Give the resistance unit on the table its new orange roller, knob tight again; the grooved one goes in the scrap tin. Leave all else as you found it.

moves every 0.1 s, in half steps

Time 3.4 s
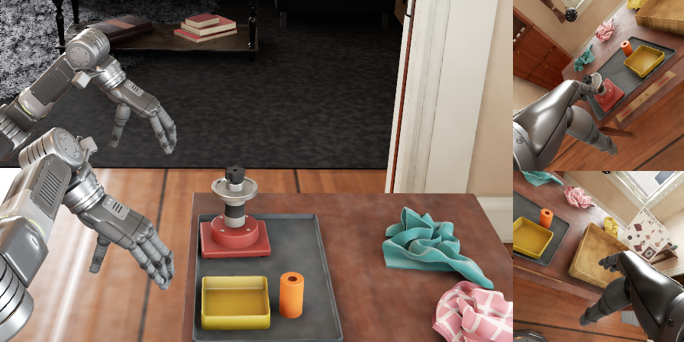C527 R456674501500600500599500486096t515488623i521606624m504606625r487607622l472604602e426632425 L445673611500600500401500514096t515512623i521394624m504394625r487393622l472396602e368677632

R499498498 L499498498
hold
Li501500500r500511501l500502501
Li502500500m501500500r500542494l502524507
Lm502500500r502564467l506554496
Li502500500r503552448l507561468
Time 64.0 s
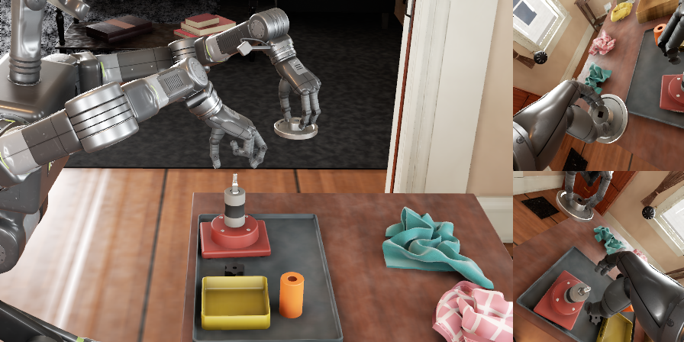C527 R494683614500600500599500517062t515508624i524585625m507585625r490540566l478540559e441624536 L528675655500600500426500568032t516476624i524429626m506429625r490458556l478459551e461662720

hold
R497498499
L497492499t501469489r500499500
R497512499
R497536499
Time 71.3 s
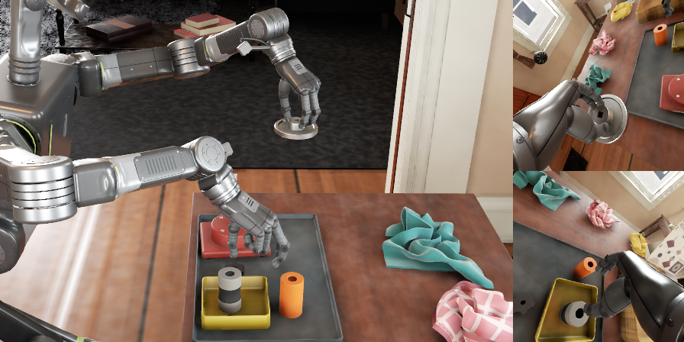C527 R508702554499600500597501475066t515506624i524587625m506587625r490540564l479539558e423642508 L528675655500600500426500568032t515476624i524429626m506429625r490457556l478459551e461662720

R606502488r500500502l500500502e563496545 Lt504469489i497518494m500516493
R579518491501502497500r500500502e552508536
R547534493
R518530497
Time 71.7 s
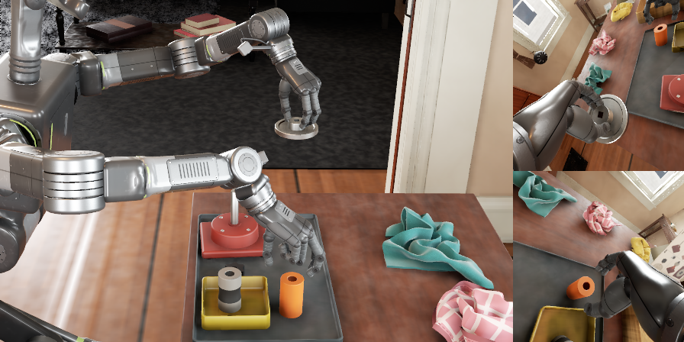C527 R522706553499600501597501474066t515506624i524587625m506587625r490540566l479539559e432642515 L528675655500600500426500568032t516477624i523429625m506430625r490457556l478459551e461662720

hold
hold
hold
R497514503t500503500i500497500m500497500 Lt501469489i499517495
R499528507t500508500i500492500m500492500
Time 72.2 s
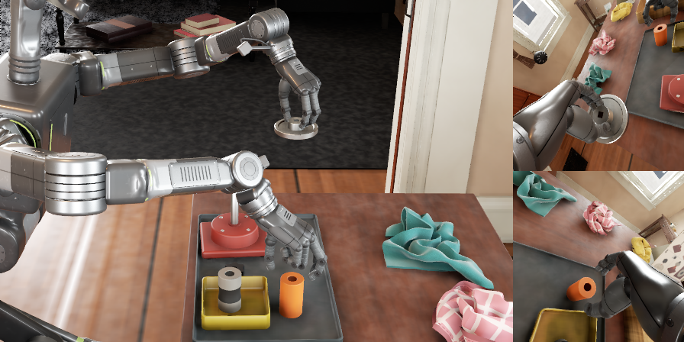C527 R523708553500600501597500474065t515507624i524587625m506587625r490540566l479539559e433644515 L528675655500600500426500568032t516477624i523429625m506430625r490457556l478459551e461662720

R500538511t500512500i500488500m500488500
R502534510t500512500i500488500m500488500
R499522507t500510500i500488500m500488500
R497508503t500509500i500495500m500495500
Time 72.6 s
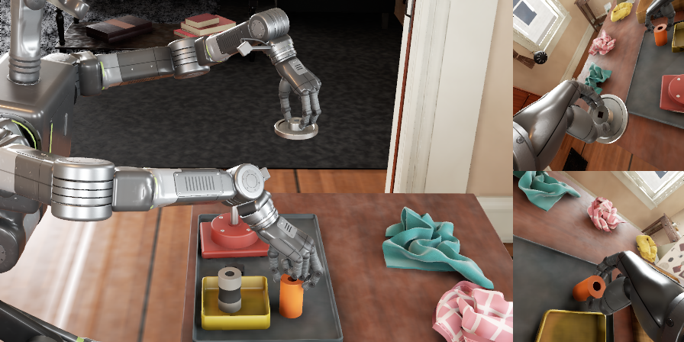C527 R524715554500600500597500474040t515518625i524573626m506573625r490540566l479539559e435646516 L528675655500600500426500568032t516477624i524430625m506430625r490457556l478459551e461662720

Rt500499500i500499500m500499500
Rt501507499i499497499m500497499r500500499l500501499
Rt501514497i499492498m500492497r500500497l501501498
Rt501520496i499490498m500490497l501501497
Rt501518496r500500497
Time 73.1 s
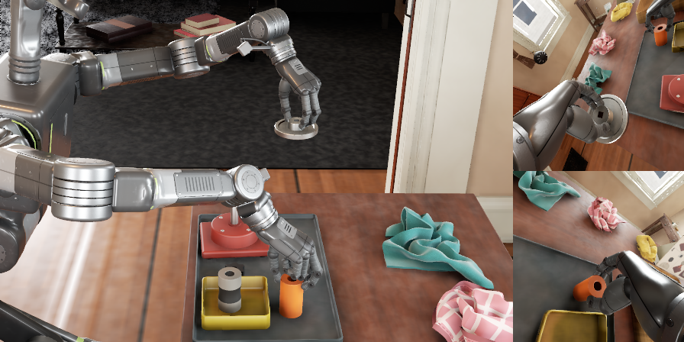C527 R524715554500600501597500474037t515520624i524572625m506573625r490541563l479540557e436646516 L528675655500600500426500568032t516477624i524430625m506430625r490457556l478459551e461662720

R498482501t501520495i499488498m499488497r500500497l500500498
R498456501l500500498
R498420501r500500497l500500498
R498390501i499490498l501501498
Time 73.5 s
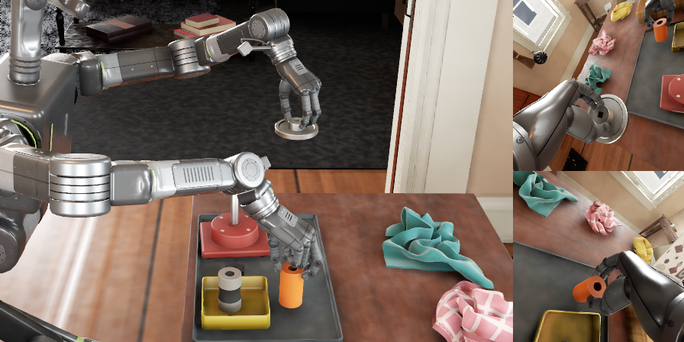C527 R524706554500600501597500474037t515519624i524571626m506572625r490540560l479540554e434644516 L529675655500600500426500568032t516477624i524430625m506430625r490457556l478459551e461662720

R496376502m500490497r500501497l500501498
R496372502e490452513 Lt500469489m501515494
R496376506r500501498l500501498e492452517
R493378514498498501500e496454521
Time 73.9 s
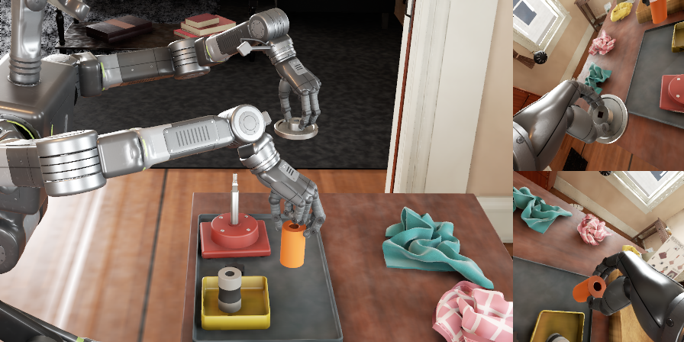C527 R523683555500600501597500474037t515519624i524571626m506572626r490541558l478541552e432635517 L528675655500600501426500568032t514476624i524430625m507429625r490457556l478459551e461662720

R485386530498494501500e496458521
R471402554500488500500r500501499l500501499e496460521
R459426578500484500500e499464522
R452454596500482500500e500470522 Lt504469489i497517495
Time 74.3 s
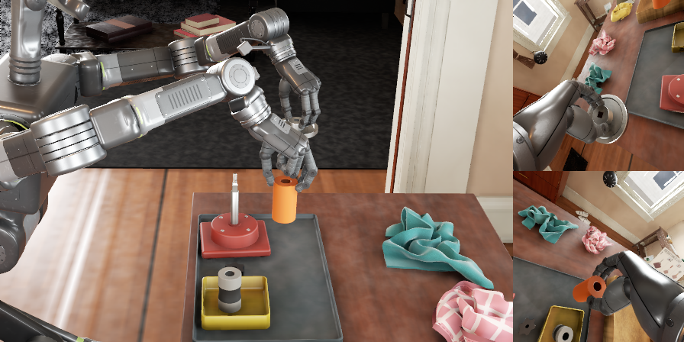C527 R518666566500600500598500482037t515519624i524571626m506572626r490542557l478542551e430627521 L528675655500600500426500568032t513476624i524430625m508429625r490457556l478459551e461662720

R449478604500480500500
R446490608500478500500
R446494608500478500500
R445496606500478500500
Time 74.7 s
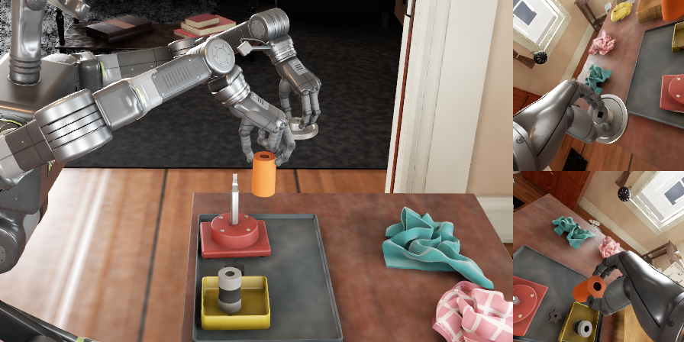C527 R508664586500600500600500496037t515519624i524571626m506572626r490542556l478542551e432623525 L528675655500600500426500568032t514476624i524430625m507429625r490457556l478459551e461662720

R446498608500478500500e516478539
R444496609500478500500e517478541
R448496602501480502500e519478544
R452498592501482502500e518482542
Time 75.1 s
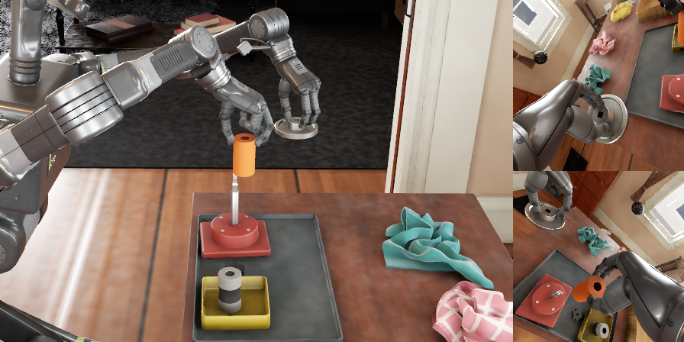C527 R498664607500600500599500510037t515519624i524571626m506572626r490542556l478542551e435619533 L528675655500600500426500568032t514476624i524430625m507429625r490457556l478459551e461662720

R464508569500486500500
R475522543500490500500
R487524521 Lt504469489
hold
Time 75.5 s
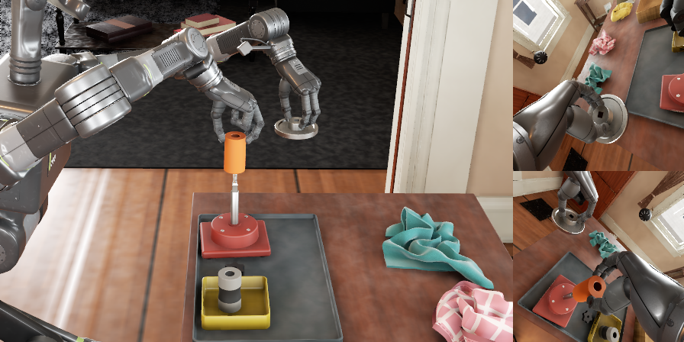C527 R494668615500600499599500516037t515519624i524571626m506572626r490542556l478542551e437618538 L529675655500600500426500568032t515477624i524430625m507429625r490457556l478459551e461662720

R496502500502500499500
hold
hold
hold
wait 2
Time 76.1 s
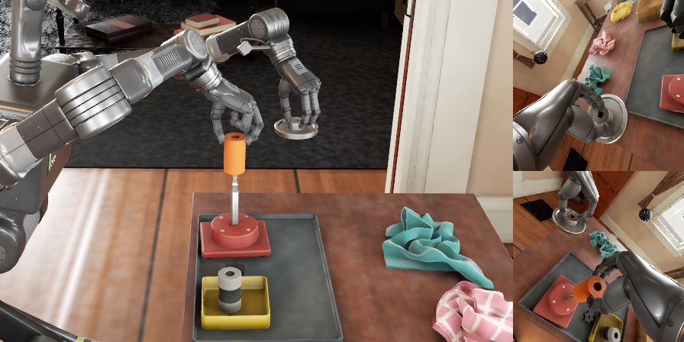C527 R494669615500600500599500516037t515519624i524571626m506572626r490542556l478542551e437618538 L528675655500600500426500568032t515477624i524430625m507429625r490457556l478459551e461662720

R498496496
hold
hold
hold
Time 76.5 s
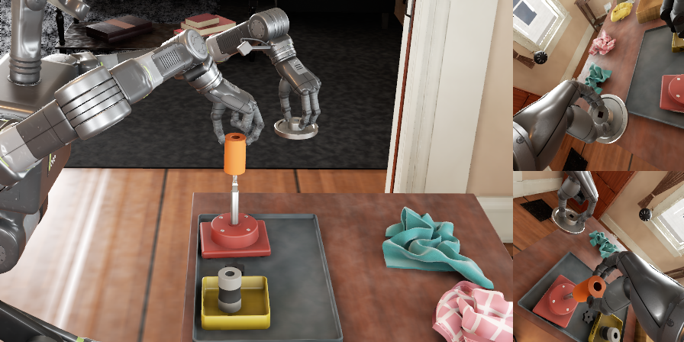C527 R494669615500600500599500516037t515519624i524571626m506572626r490542556l478542551e437618537 L528675655500600500426500568032t515477624i524430625m507429625r490457556l478459551e461662720

R497508499 Lt504468489m499515494
R498518501
R498530501501500497500
R496534502
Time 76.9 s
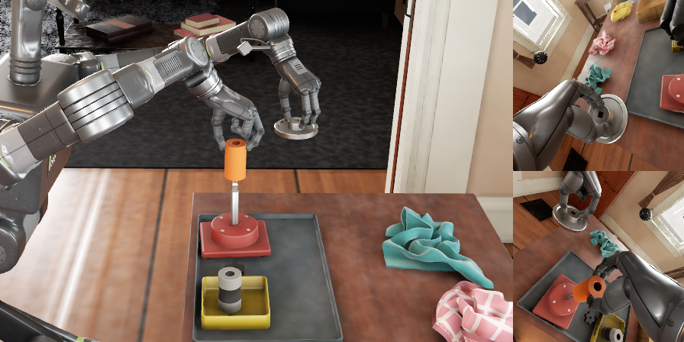C527 R495673615501600500599499516037t515519624i524571626m506572626r490542556l478542551e438620537 L528675655500600500426500568032t516477624i524430625m507429625r490457556l478459551e461662720

R496538500
R497540499
R497544499i498489497m500489496r499501499
R497550499e512514502
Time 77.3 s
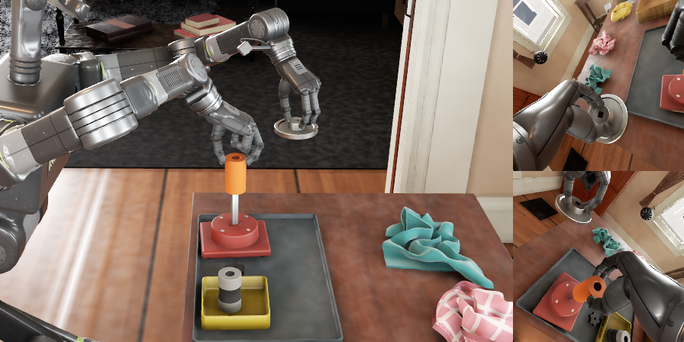C527 R495682615501600500599499516037t515519624i523571626m506572625r490543556l478542551e440623537 L528675655500600500426500568032t516477624i524430625m507429625r490457556l478459551e461662720

R497560499
R497566499
R497570499
R497562499
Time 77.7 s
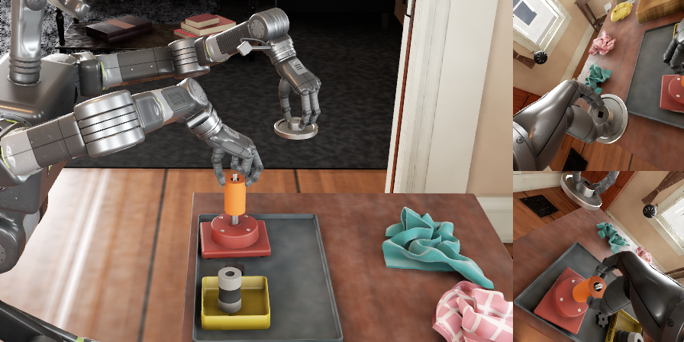C527 R495695615501600501599499516037t515519624i523570625m506571625r489543556l478542551e444627537 L528675655500600500426500568032t516477624i524430625m507430625r490457556l478459551e461662720

R497542499
R497524499500500500500
R497510499
R497510499
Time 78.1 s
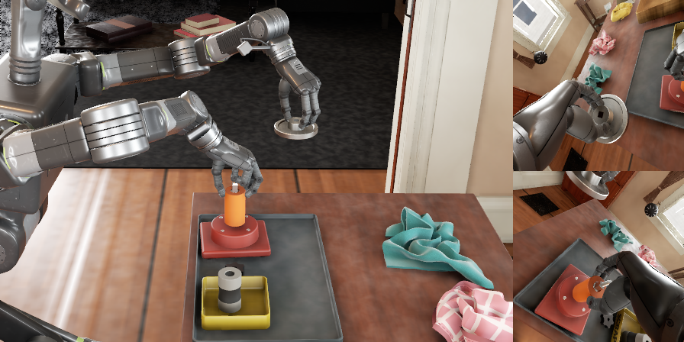C527 R495701615501600500599499516037t515519624i523570625m506571625r489543556l478542551e446631537 L528675655500600500426500568032t516477624i524430625m507430625r490457556l478459551e461662720

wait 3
R497500499t501511499i500495499m500495499
Rt500499500i500499500m500499500
Ri500501500m500501500
Rt500499500i500502500m500502500
R496498500t500499500i500502500m500502500
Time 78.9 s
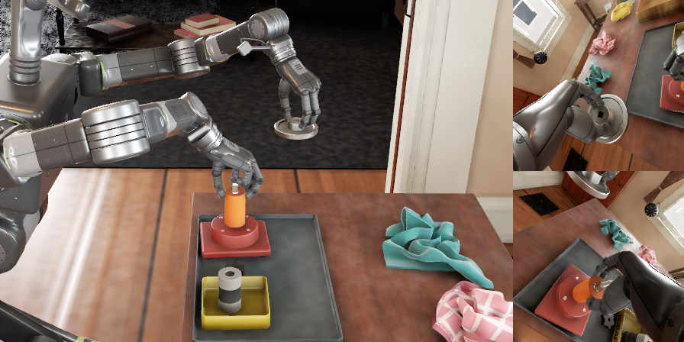C527 R495701615501600500599499516041t515517624i523572625m506573625r489543556l478542551e446631537 L528675655500600500426500568032t516477624i524430625m507430625r490457556l478459551e461662720

R496490500t500498500i500503500m500503500
R497464499t500492500i500510500m500509500r500498504l501498502
R497438499i500511500m500510500r500499503l500499502
R497414499t500495500r500498507l500499504e476460499
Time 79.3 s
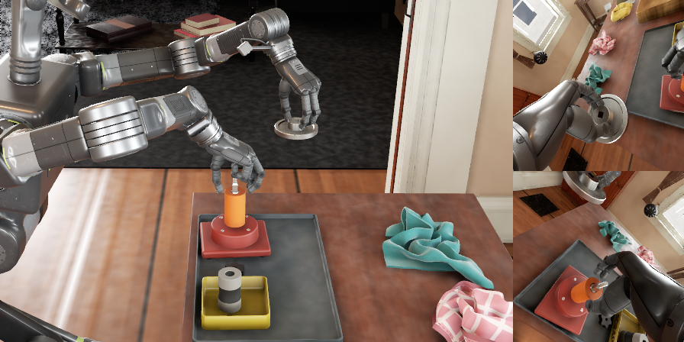C527 R495696615501600500599499516055t515511624i524581626m506581625r490541558l478541552e444629537 L528675655500600500426500568032t516477624i524430625m507430625r490457556l478459551e461662720

R497408497t500501500i500501500m500501500l500499503
R496418486500496500500i500499500m500499500r500500504l501497504
R498442470500490500500r500500502l501498503 L494492496
R500472444500482500500r500500502l501499504 L479494476
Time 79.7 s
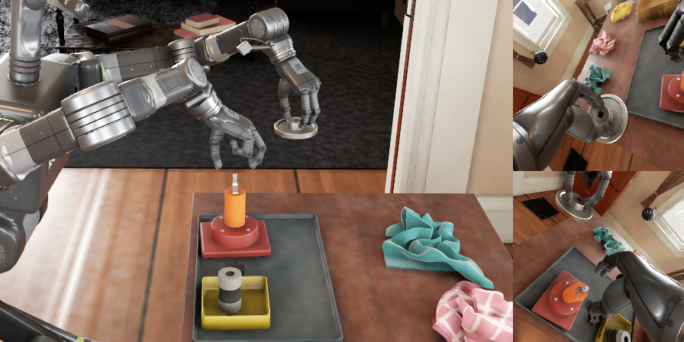C527 R494681613501600500598499519056t515511624i524582626m506582625r490541564l479538557e439623534 L528675656500600500426500568032t516477624i524430625m507430625r490457556l478459551e461662720

R501496419500476500500l501500502 L460494452
R497516397500470500500r500500502 L438494426
R498526388500468500500l500501501e445558411 L427494414
R499548394498470501500 L419494406
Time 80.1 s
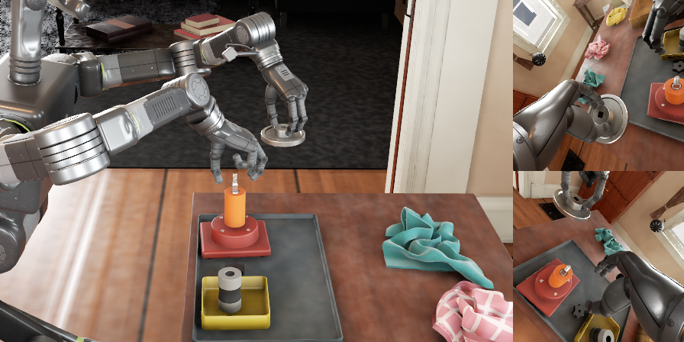C527 R495683595501600500593499537056t515511624i524582626m506582625r490541566l479539559e430632518 L519676644500600500426500568032t516477624i523430625m507430625r490457556l478459551e462663718

R498570414498474501500 L420496408
R498596444498482501500 L422496409
R500608470500490500500 L424496413
R498618490e509546492 L428496418
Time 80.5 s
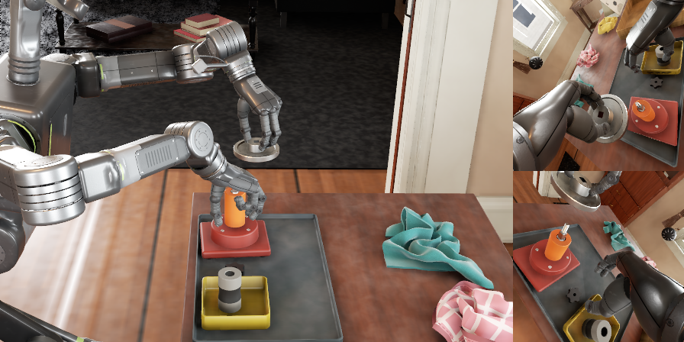C527 R495700582500600500587500549056t515511624i524582626m506582625r490541566l479539560e425644509 L504676625501600501426500568032t516477624i523430625m507430625r490457556l478459551e465662710

R497612499e515538500 L436502431e512490456
R497594503 L454516452e507500471
R497570503 L474526474e503512486
R499538503 L490520491e501514497
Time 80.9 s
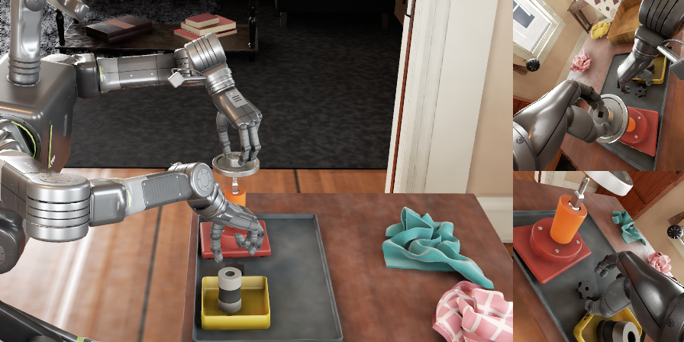C527 R495719582500600500587500549056t515511624i524582626m506582625r490541566l479539560e428650509 L495680615501600501426500568032t516477624i523430625m507430625r490457556l478459551e466662703

R498516501
L496494502
R496496502
L496492502
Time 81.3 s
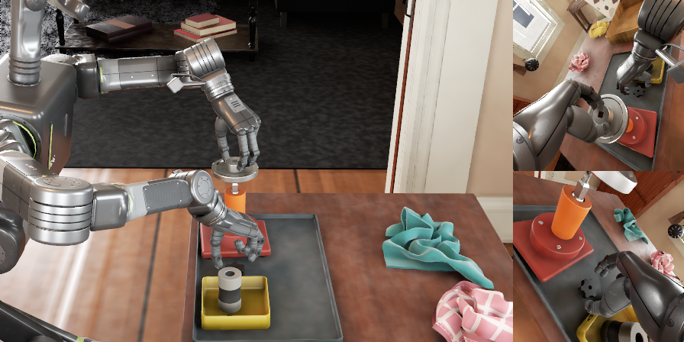C527 R495722582500600500587500549056t515511624i524582626m506582625r490541566l479539560e428652509 L494681614500600501426500568032t516477624i523430625m507430625r490457556l478459551e467663703

hold
R499496503
R500496504 L501494506
hold
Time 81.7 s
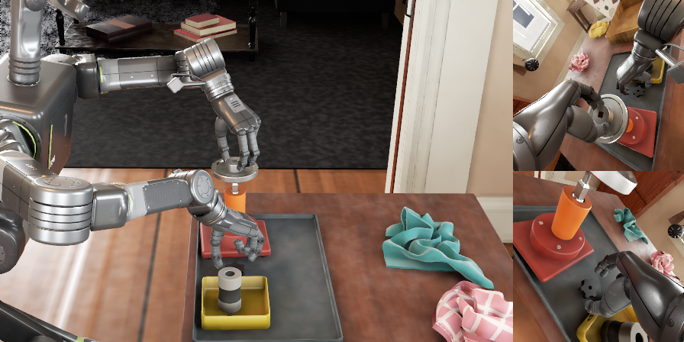C527 R495721582500600500587500549056t515511624i524582626m506582625r490541566l479539560e428652509 L494682614500600501426500568032t516477624i523430625m507430625r490457556l478459551e466663703

hold
hold
Rt500502500i500498500m500498500
R497500503t500503500i500499500 L497496503
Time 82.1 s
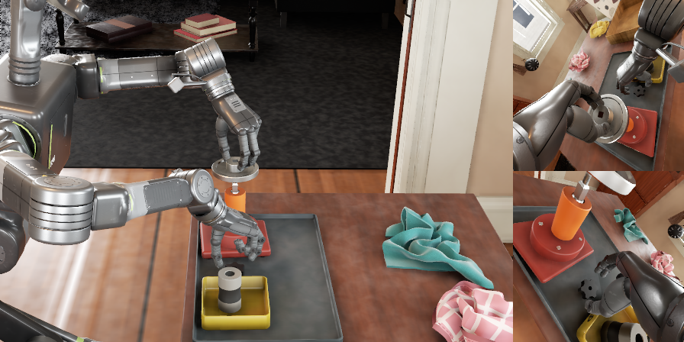C527 R495721582500600500587500549054t515512624i524582626m506581625r490541566l479539560e428652509 L494682615500600501426500568032t516477624i523430625m507430625r490457556l478459551e466663704

R497506503t500509499i500496500m500495499r500500498l500500498 L497500503
R497510503t500503500i500498500m500498500r500499500l501500500 L498504505500502500500
R499510503t501509499i500494499m500495499r500500498l500500499 L499504503
R498510501t500497500i501500500m500501500r500500501l500500501 L499506503
